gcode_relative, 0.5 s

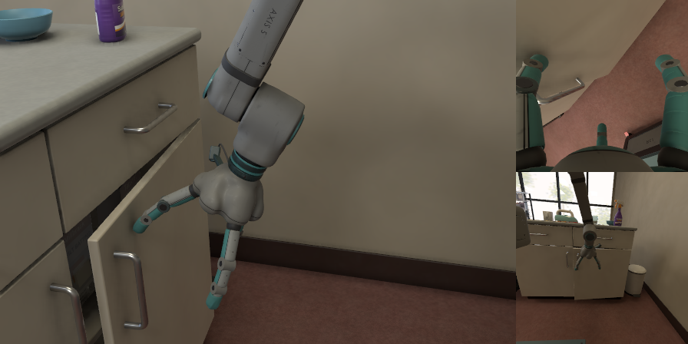R 634 -206 581, 48 7 -88, -87 -15 -48, 184, tips 0 -105 179, 91 53 179, -91 53 179. Camera 283 580 1117, 26 -87 -41, -96 -28 -2

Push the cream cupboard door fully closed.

G91 G1 X31.6 Y7.7 Z-0.3 A2.1 B-0.1 C-1.8 S184.5
